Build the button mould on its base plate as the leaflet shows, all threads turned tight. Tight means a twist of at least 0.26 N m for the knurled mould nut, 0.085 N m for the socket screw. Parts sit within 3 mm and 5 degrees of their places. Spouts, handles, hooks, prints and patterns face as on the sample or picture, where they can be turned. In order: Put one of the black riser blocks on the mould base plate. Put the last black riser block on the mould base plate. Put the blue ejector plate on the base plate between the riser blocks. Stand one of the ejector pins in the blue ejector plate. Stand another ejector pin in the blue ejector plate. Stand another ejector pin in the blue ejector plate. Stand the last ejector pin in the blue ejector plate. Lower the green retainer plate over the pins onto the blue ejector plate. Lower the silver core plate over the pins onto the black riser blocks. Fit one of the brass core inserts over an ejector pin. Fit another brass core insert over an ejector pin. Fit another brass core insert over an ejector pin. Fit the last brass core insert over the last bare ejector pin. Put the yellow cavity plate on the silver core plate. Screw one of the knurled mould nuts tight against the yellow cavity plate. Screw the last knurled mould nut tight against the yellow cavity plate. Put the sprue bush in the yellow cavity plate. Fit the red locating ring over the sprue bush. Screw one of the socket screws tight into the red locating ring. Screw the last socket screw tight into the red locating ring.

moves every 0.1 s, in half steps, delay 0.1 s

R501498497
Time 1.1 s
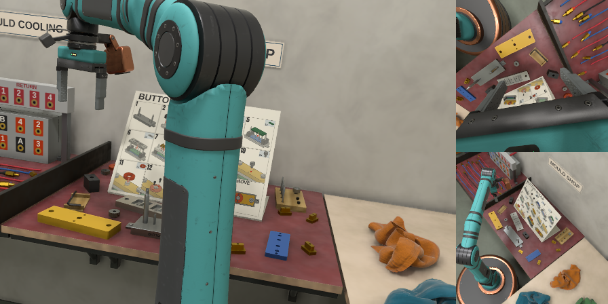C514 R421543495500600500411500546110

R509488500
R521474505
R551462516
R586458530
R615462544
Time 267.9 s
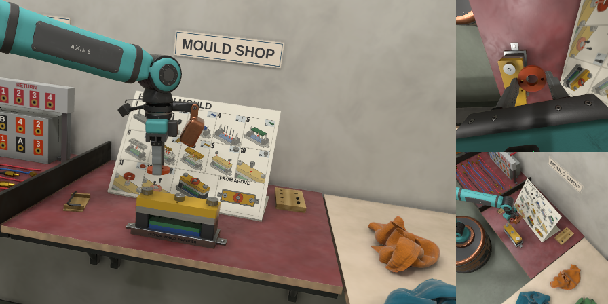C514 R475577486505600501498499600055

R584520416498518510500
R558528442498514506500
R533530467498508504500
R513522485
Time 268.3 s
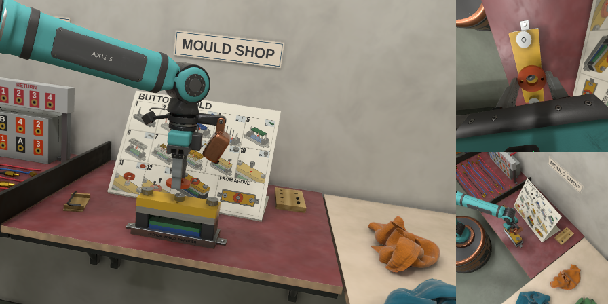C514 R486580476501600500506500600055

hold
R500504498
hold
hold
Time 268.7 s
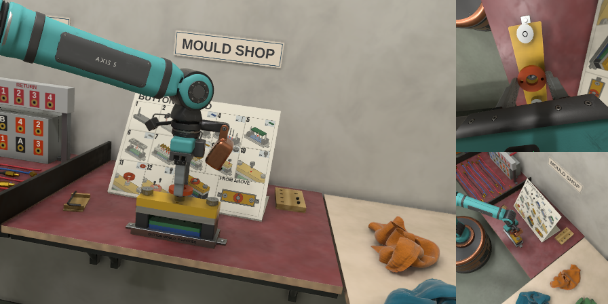C514 R487583475500600500507500600055

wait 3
R496496500
hold
hold
R496502500
R496508500
R496514500
R496516500
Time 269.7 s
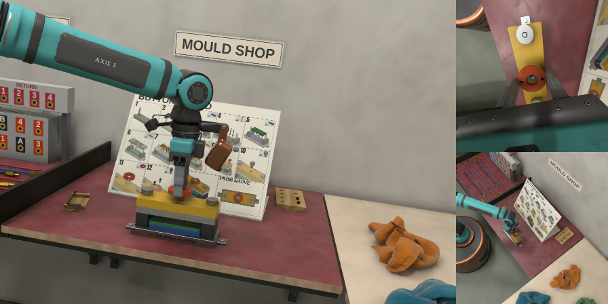C514 R487584475500600500507500600055

R498516500
R498514500
R498512498
R498512498
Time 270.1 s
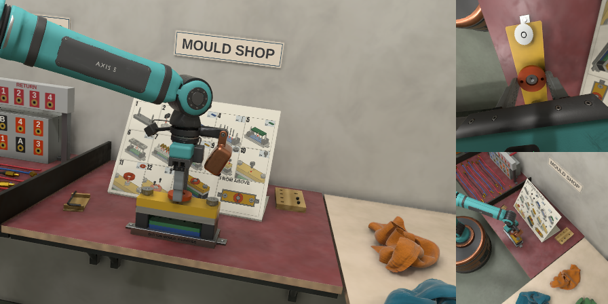C514 R487587475500600500507500600055

hold
hold
hold
R498500500500500500515
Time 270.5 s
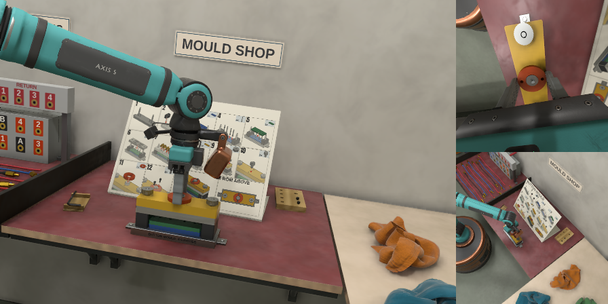C514 R487588475500600500507500600055

hold
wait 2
R496494498
R496480498
R496464498
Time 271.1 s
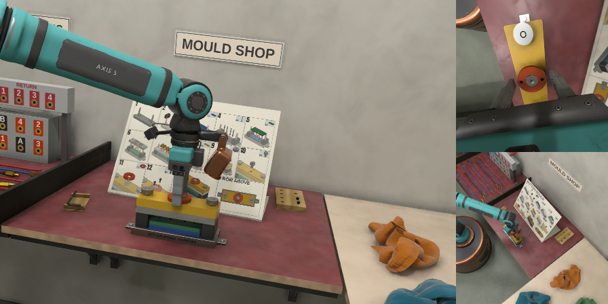C514 R487588475500600500507500600070

R498448500
R498440500
R498446500
R498456500
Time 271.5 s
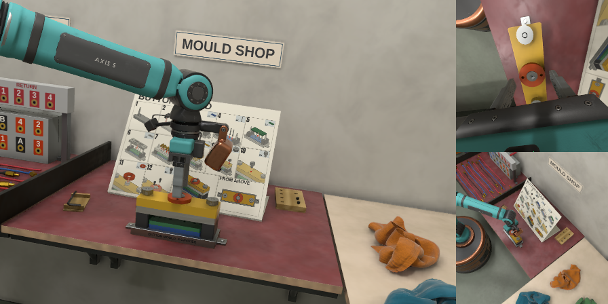C514 R487582475500600500507500600070

R498472498
hold
hold
hold
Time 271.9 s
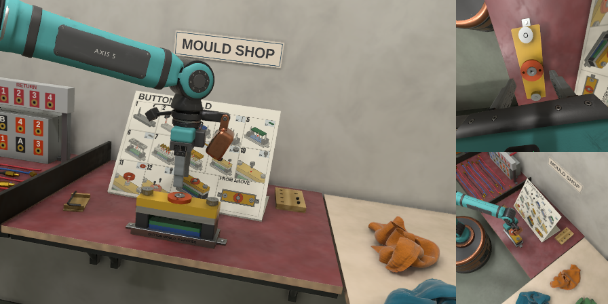C514 R487577475500600500507500600070

hold
hold
B502495500
B505486500
B509475500
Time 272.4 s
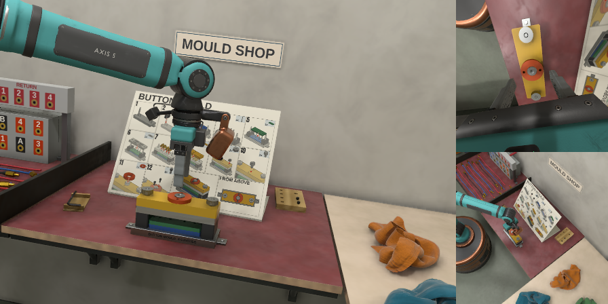C514 R487577475500600500507500600070

B513464500
B516455500
B519447500
B521441499
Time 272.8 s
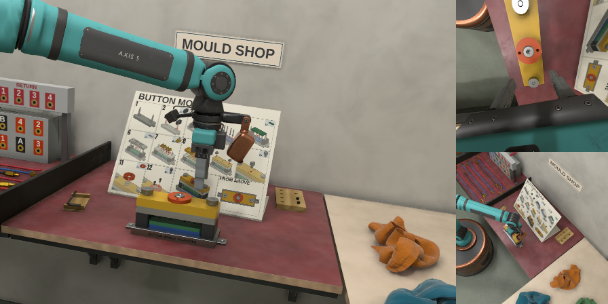C514 R504577473500600500507500600070

B522436499
B523433500
B524432500
B524433500
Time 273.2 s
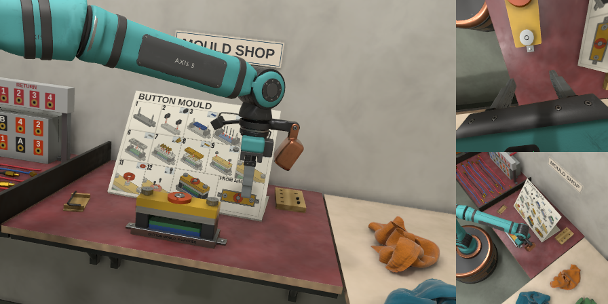C514 R528577468500600500507500600070

B523436499
B521440500
B519446500
B517454500
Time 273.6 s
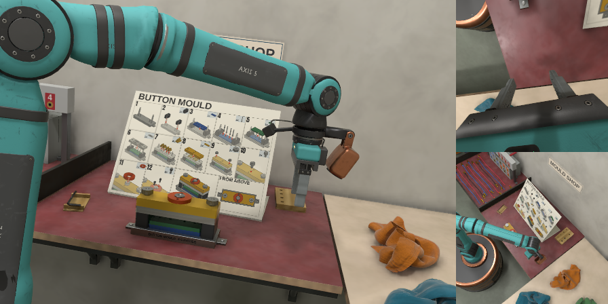C514 R559577464500600500507500600070

B514463499
B510473499
B506483500
hold
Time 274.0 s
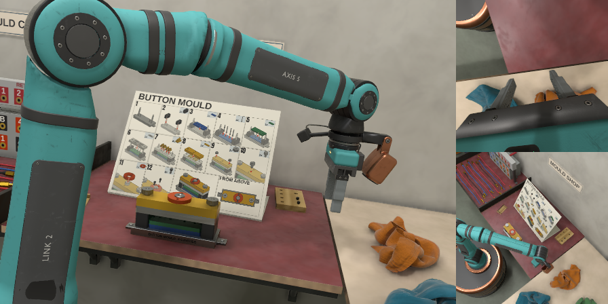C514 R574577461500600500507500600070

hold
hold
hold
hold
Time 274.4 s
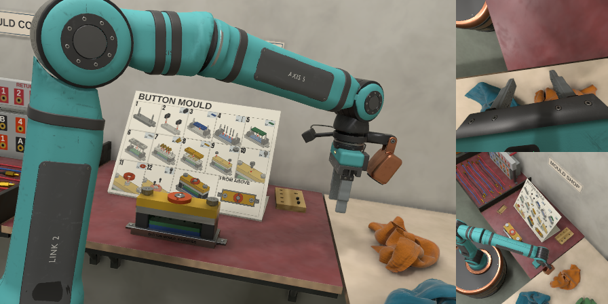C514 R574577462500600500507500600070

R498498500
hold
hold
R497488514500492500460
R496480534500480500460
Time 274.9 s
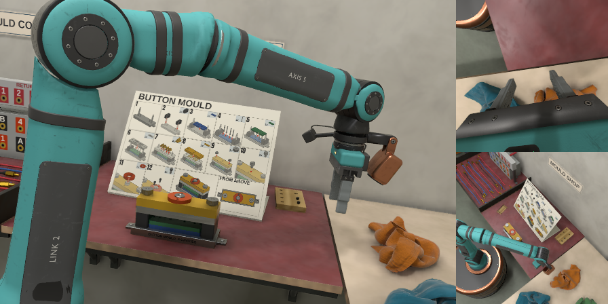C514 R574577462500600500506500600064

R495486571500460500463
R492500602500442500500
R492518626500430500500
R489528638500424500500
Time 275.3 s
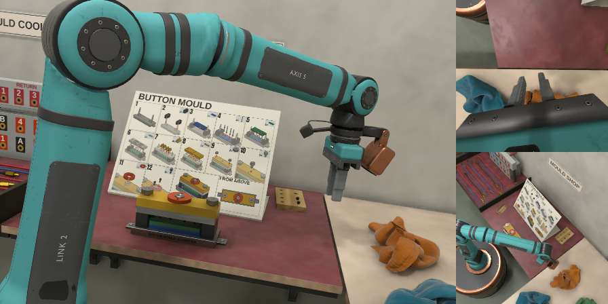C514 R574576472500600500486500599027

R490536641502422500500
R489536643502420501500
R490538643502420501500
R490538643503420499500
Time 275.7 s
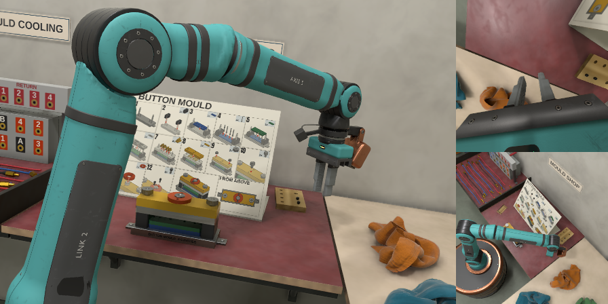C514 R573582496500600499443500582027

R490540644501420498500
R490538642501420498500
R489540641500422500500
R490542637501424502500
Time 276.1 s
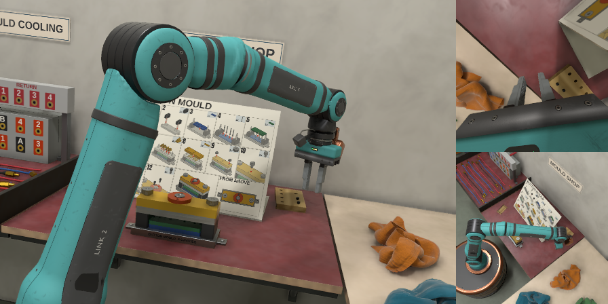C514 R572587516500600499417501556027

R491542622501432502500
R493540603503442501500
R494536572502460499500
R495530545502474499500
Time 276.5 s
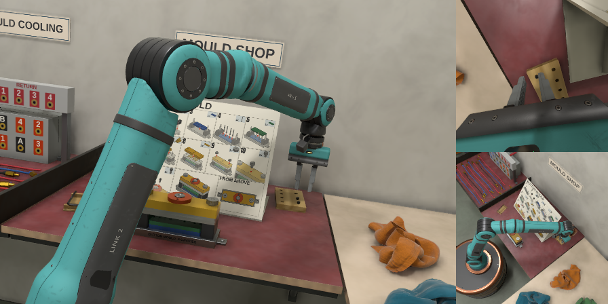C514 R571594534500600499403500523027

R496520521
hold
hold
R498498500
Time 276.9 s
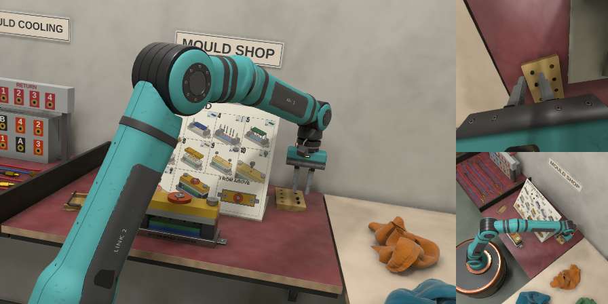C514 R570598538500600500401500515027

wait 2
R498508500
R498520500
R498534500
R498540500
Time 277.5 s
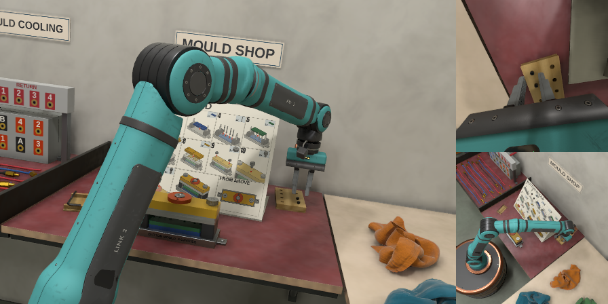C514 R570600539500600500401500515027

R498536500
R498526500
R498516498
hold
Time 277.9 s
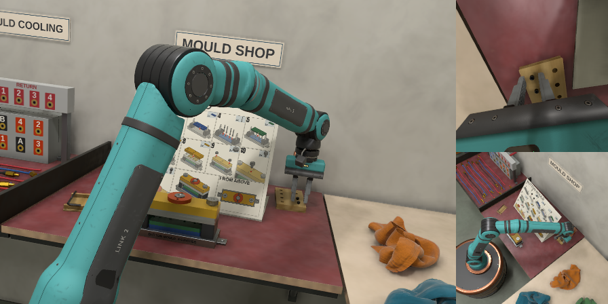C514 R570605539500600500401500515027

hold
hold
hold
R498496500500500500474
hold
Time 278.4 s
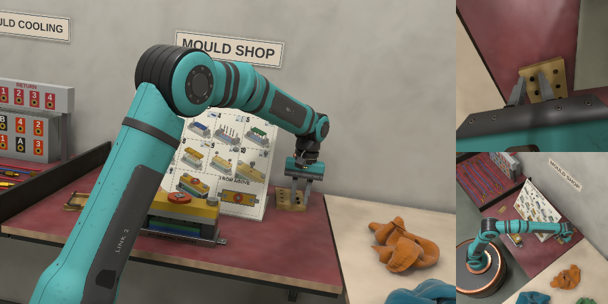C514 R570606539500600500401500515027

hold
hold
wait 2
R498488498
R498476498
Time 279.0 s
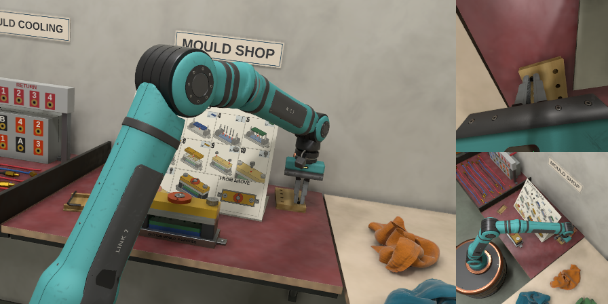C514 R570606539500600500401500515008

R498464498
R497456492
R496442472500496500500
R496428446500492500500
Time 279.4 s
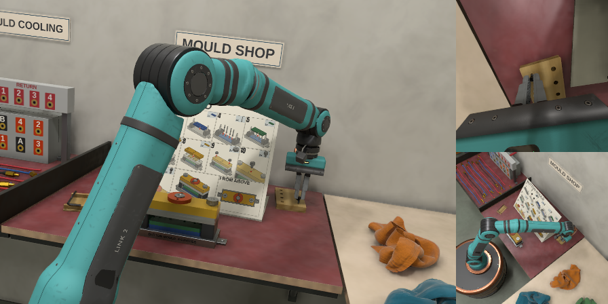C514 R570601538500600500401500515008

R494418416500486500500
R490416394500482500500
R480420382500474500500
R467426377500466500500
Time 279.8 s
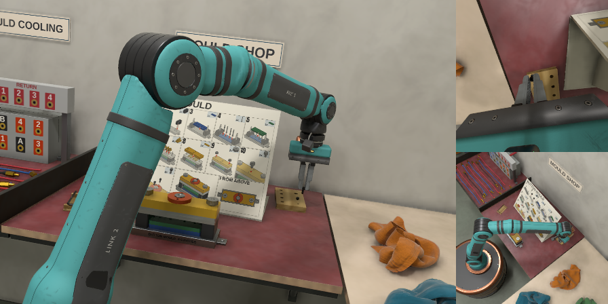C514 R570590526500600500400500508008

R445434379500454500500
R425444385498442500500
R403454397498430500500
R386464409498420500500
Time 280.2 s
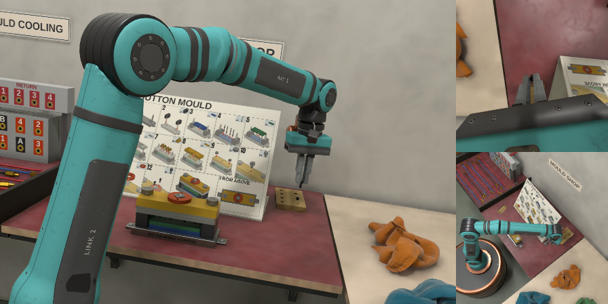C514 R562580508500600500401500483008

R374472423500414500500
R366480434500410500500
R361486443500408500500
R357492450499406502500
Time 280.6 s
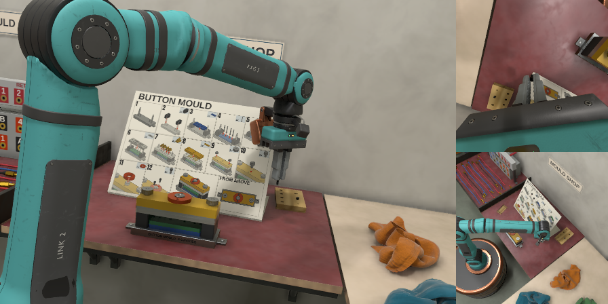C514 R541576495501600500423501437008

R353496455499404502500
R354498457499404501500
R353498459498404501500
R354498459500404500500
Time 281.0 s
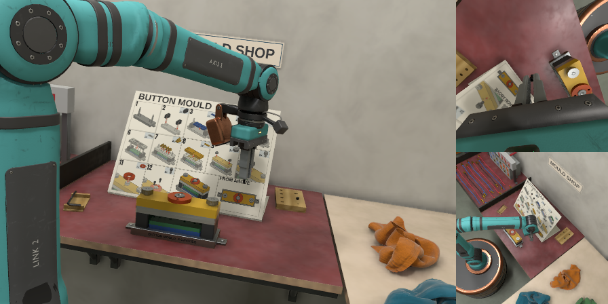C514 R521576489501600500457500410008

R355500460501404502500
R358502462500408502500
R373508465500416502500
R392516470500430502500
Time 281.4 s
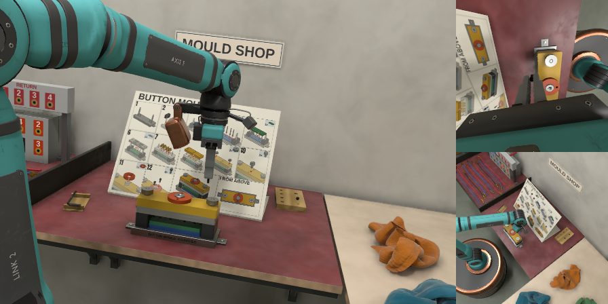C514 R497576483501600500512500401008

R424522479500450502500
R454524488500470502500
R479520494
hold
